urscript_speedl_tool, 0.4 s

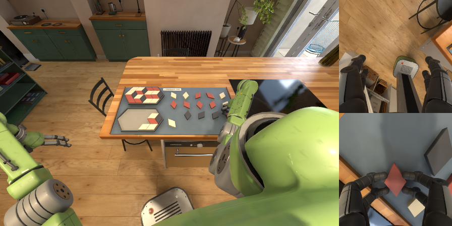R 416 696 508, 0 100 0, -83 0 56, 27, tips 18 -22 131, 18 21 131, -18 21 131, -18 -21 130. L -544 556 197, 0 100 0, 75 0 67, 126, tips 18 74 147, 18 -74 147, -18 -74 147, -18 74 147. Base. Head -25 53. Camera 710, 0 80 61, 100 0 0

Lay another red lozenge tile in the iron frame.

speedl(in_tool([0.004, 0.004, -0.044, 0.00, 0.00, -0.02]), a=5) # right
rq_move(231) # right
set_thumb([0.000, 0.001, -0.003]) # right
set_index([0.000, -0.004, -0.004]) # right
set_middle([0.000, -0.004, -0.004]) # right
set_ring([0.000, 0.003, -0.002]) # right
speedl(in_tool([0.000, 0.000, 0.000, 0.00, 0.00, 0.00]), a=5) # left
rq_move(0) # left
set_thumb([0.000, 0.000, 0.000]) # left
set_index([0.000, 0.000, 0.000]) # left
set_middle([0.000, 0.000, 0.000]) # left
set_ring([0.000, 0.000, 0.000]) # left
set_base([0.000, 0.000, 0.000])
set_head([0.00, 0.00])
